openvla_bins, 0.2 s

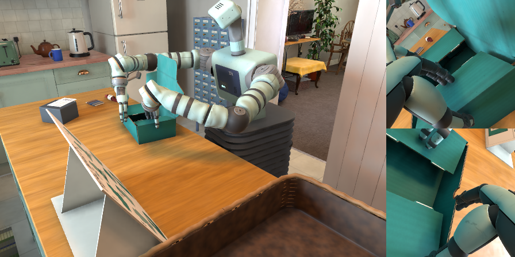R -286 -66 1236, -1 79 62, 10 62 -78, 81, tips 13 -9 103, 17 89 104, 4 89 106. L -153 -27 1144, 7 80 59, 46 50 -73, 58, tips 13 -7 104, 18 -74 105, 3 -81 105. Base. Camera 522, -1 -91 -41

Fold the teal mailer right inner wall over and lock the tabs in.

128 128 128 128 128 128 255 128 128 128 128 128 128 128 128 128 127 130 131 125 132 125 123 128 126 128 128 128 128 128 130 127 128 128 128
